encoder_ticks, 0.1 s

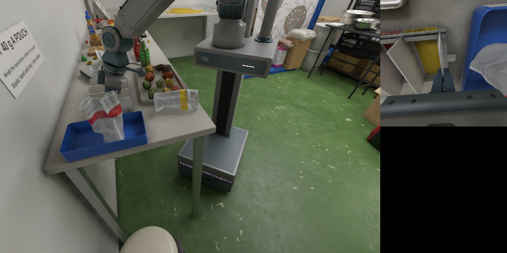R joints -11 63 -52 103 83 33 -41, 580 -277 881, 25 -26 -93, 71 70 0, 2. Torso joints 596. Base. Camera 938 211 1236, -68 -31 -66, -42 91 0
1920,2763,1457,3218,2995,2421,1576,2,596,0,0,2048

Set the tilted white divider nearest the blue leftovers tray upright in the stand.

1925,2770,1455,3205,2970,2441,1601,0,596,0,0,2048
